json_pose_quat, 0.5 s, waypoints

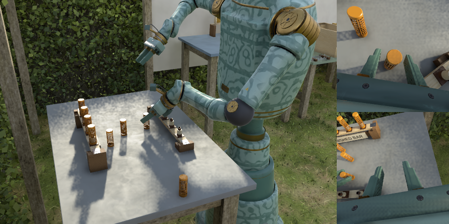R 410 -349 220, 75 13 -65, 16 -99 -1, 38. L 454 -96 51, 58 -45 -68, -61 -79 1, 46. Base. Camera 740 1080 661, -28 -86 -44, -95 31 0
{"right": {"position": [0.410, -0.349, 0.220], "rotation": [0.039, -0.906, -0.070, -0.416], "gripper": 0.038}, "left": {"position": [0.454, -0.096, 0.051], "rotation": [0.132, 0.868, -0.295, 0.377], "gripper": 0.046}, "base": [0.000, 0.000, 0.000]}

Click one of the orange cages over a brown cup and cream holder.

{"right": {"position": [0.410, -0.349, 0.221], "rotation": [0.041, -0.905, -0.075, -0.416]}, "left": {"position": [0.454, -0.096, 0.054], "gripper": 0.000}}
